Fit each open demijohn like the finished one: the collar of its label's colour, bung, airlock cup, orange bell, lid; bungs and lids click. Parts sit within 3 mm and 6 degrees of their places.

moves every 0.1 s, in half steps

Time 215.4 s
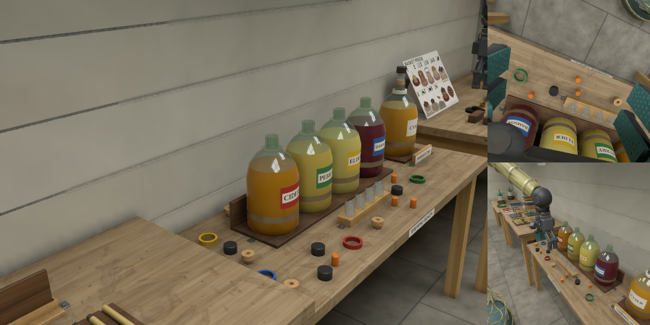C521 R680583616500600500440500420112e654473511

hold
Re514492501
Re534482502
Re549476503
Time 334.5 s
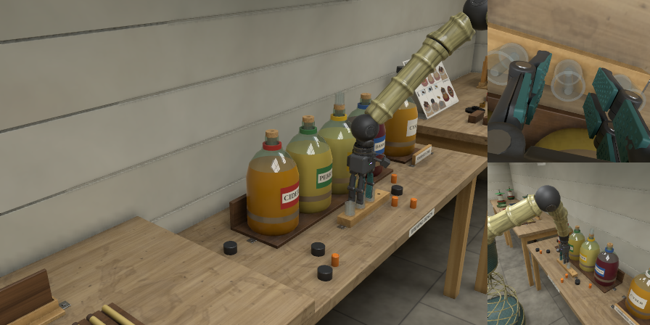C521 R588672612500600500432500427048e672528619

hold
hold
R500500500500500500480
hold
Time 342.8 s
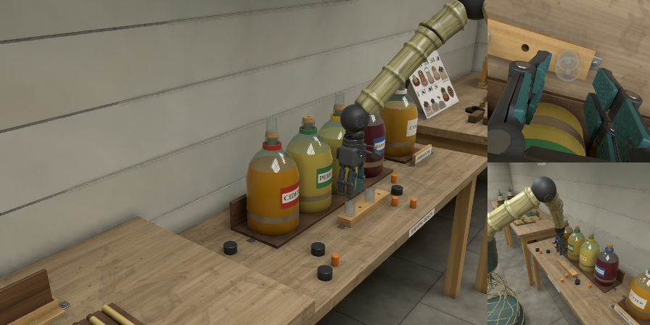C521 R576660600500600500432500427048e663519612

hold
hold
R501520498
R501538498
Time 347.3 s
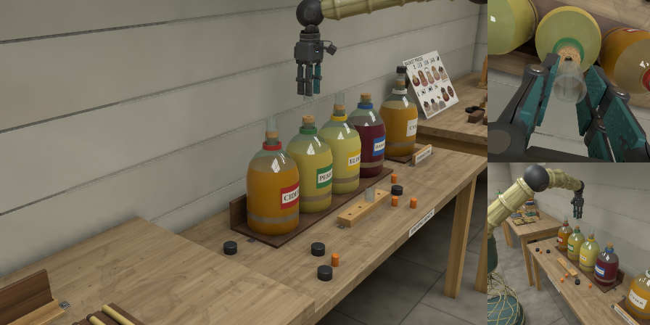C521 R546585630500600500432500427030e661508603

R500520500
R500538500
R500538500
R498528499
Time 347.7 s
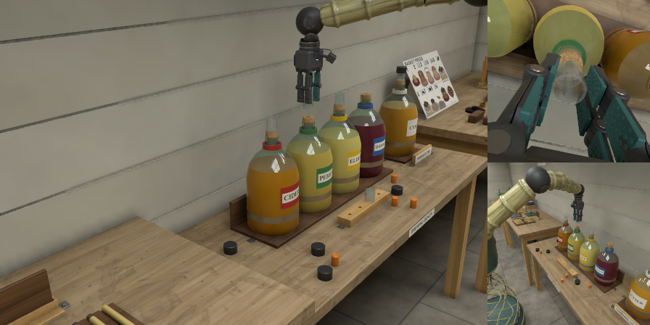C521 R546592630500600500432500427030e661510604

R500522497
R500524497e501512508
R500526500
R500526500
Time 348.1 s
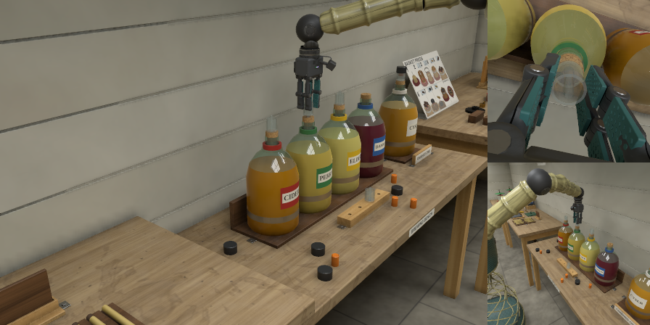C521 R546597630500600500432500427030e660512605

R500516500
hold
hold
R500502500500500500514
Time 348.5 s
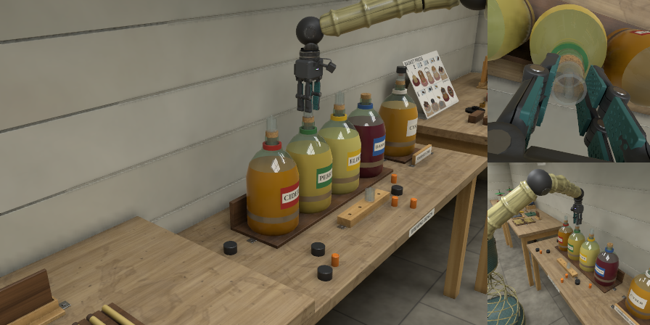C521 R546598630500600500432500427030e660512605

hold
hold
hold
hold
hold
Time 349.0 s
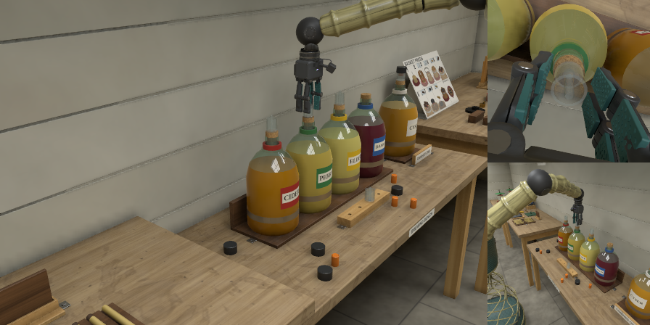C521 R546598630500600500432500427045e660512605

R500480497
R501458498
R512444497
R527448495e532478497
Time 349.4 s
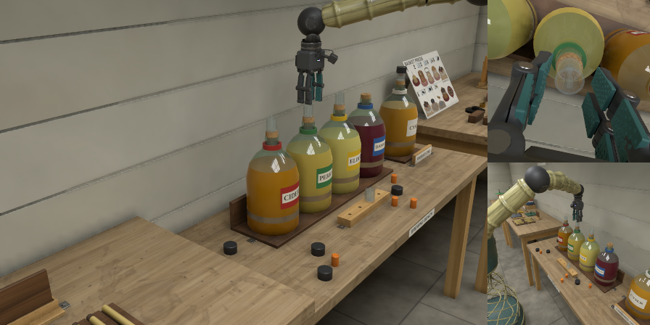C521 R547590630500600500432500427045e662509604

R555462495e560476504
R580486492500500500503e581478507
R591520490e587486512
R590552489e580498517
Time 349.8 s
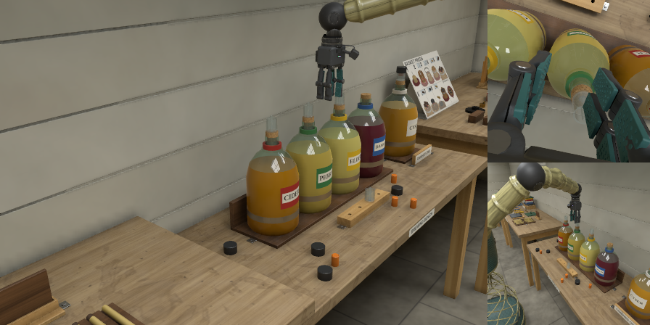C521 R565590628499600501432500427048e678505605

R579576490e567510522
R569586493e552516521
R562592492e540520521
R556596493e531524522
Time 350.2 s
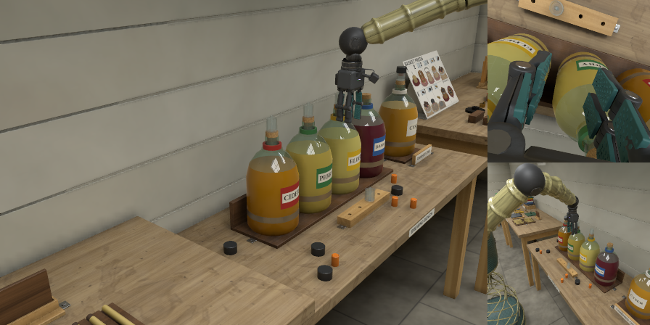C521 R580609626500600500432500427048e690508610

R552598495e524528524
R548602494e518530522
R542602495e510530520
R541604494e503532522
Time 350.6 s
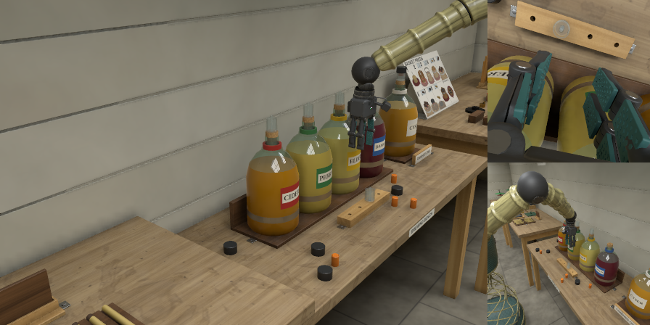C521 R590632625500600500432500427048e694514615

R538602494e498534522
R537604496e493536522
R530594498e490534520
R522580497e486530517
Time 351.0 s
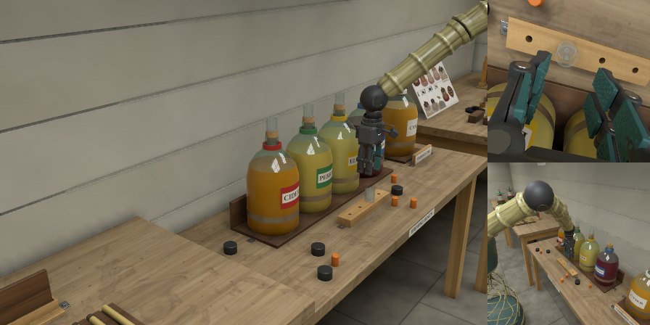C521 R597653625500600500432500427048e693522619

R515558497e489522511
R510538497e489514507
R504516498e495508503
R501504498
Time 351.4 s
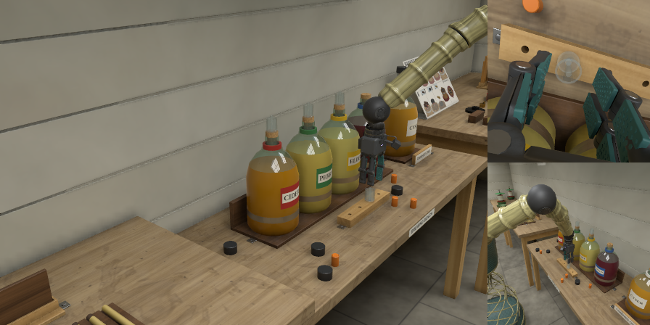C521 R599660624500600500432500427048e691525621

hold
hold
R500518500
R500536500
R498542499
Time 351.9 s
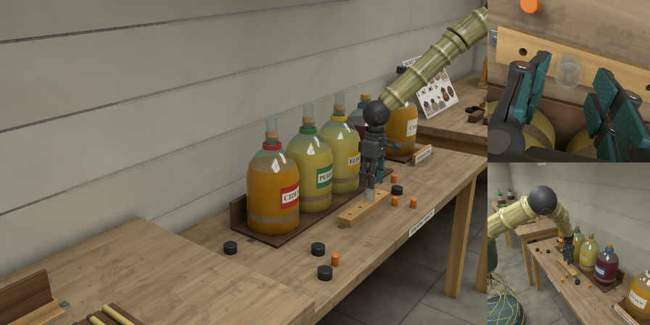C521 R599664624500600500432500427048e689527622

R498538499
R500532500e488520509
R500528500e489518507
R500516500e495510503
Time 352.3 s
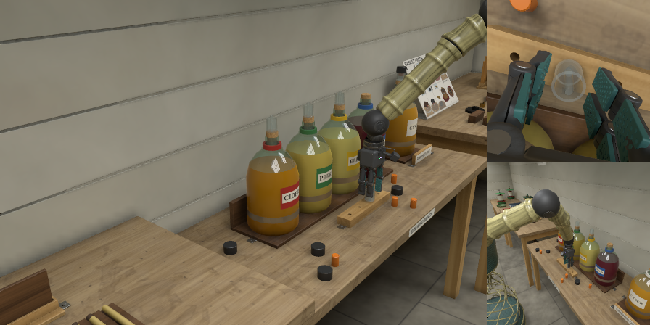C521 R599672624500600500432500427048e686531623

hold
hold
R501498498500500500480
hold
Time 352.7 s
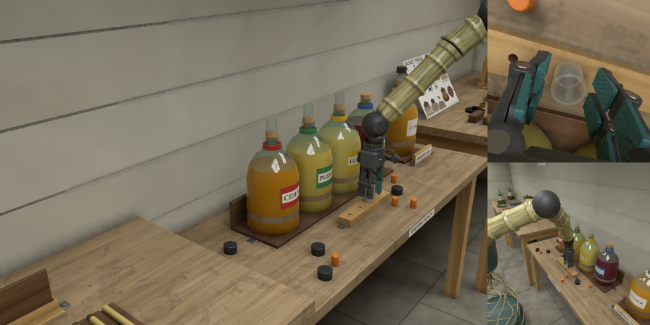C521 R599672624500600500432500427047e686531624

hold
hold
hold
R498500499500500500496
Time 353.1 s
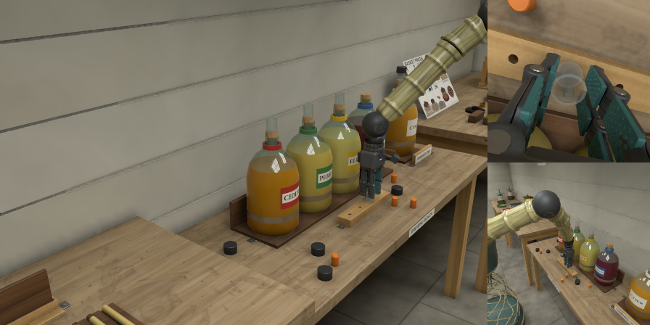C521 R599672624500600500432500427031e686531624

hold
hold
hold
R500482500
R500464500
